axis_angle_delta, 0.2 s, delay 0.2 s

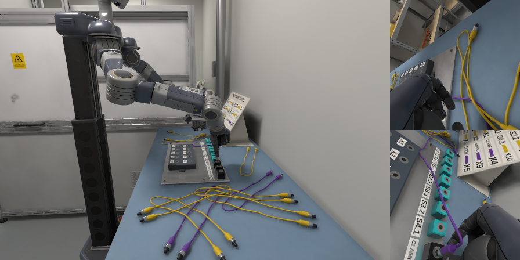R 532 -321 78, 10 -2 -99, 31 95 2, 2, tips 16 33 124, 17 57 126, 6 45 63, -10 43 56, -22 42 51. L 491 106 51, 15 -21 -97, 82 57 0, 10, tips 18 -29 107, 18 -65 108, 6 -44 74, -10 -40 66, -21 -39 60. Base. Camera 395 -1159 405, 5 96 -26, 100 -5 -1

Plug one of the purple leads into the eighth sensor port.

right position: 0.0 0.1 -0.3; gripper: 0.0; thumb: 0.2 1.8 -0.6; index: 0.2 -2.0 -0.8; middle: 0.0 0.0 0.0; ring: 0.0 0.0 0.0; little: 0.0 0.0 0.0
left position: 0.0 0.0 0.0; gripper: 1.0; thumb: 0.0 0.0 0.0; index: 0.0 0.1 0.0; middle: 0.0 0.0 0.0; ring: 0.0 -0.1 -0.1; little: 0.0 0.0 0.0
base: 0.0 0.0 0.0
